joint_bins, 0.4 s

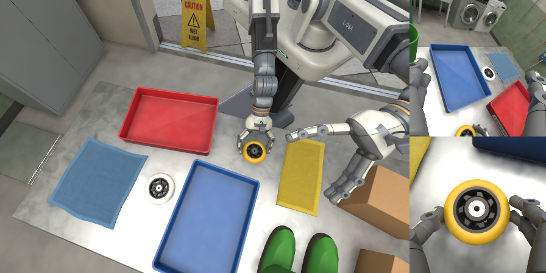R joints -54 76 92 -3 -36 93, 439 354 26, 40 49 -77, 80 -60 2, 85, tips 0 -53 146, 12 50 147, -12 49 147. L joints 58 106 10 59 -74 54, 491 498 358, 91 -10 -41, 10 -89 44, 126, tips 0 75 145, 12 -74 147, -12 -74 147. Torso joints 692. Camera 708 461 738, -19 -34 -92, -83 56 -4

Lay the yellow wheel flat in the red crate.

139 148 108 120 106 142 142 128 128 128 128 128 128 128 128 128 128 128 128 128 128 128 255 128 128 128 128 128 128 128 128 128 128
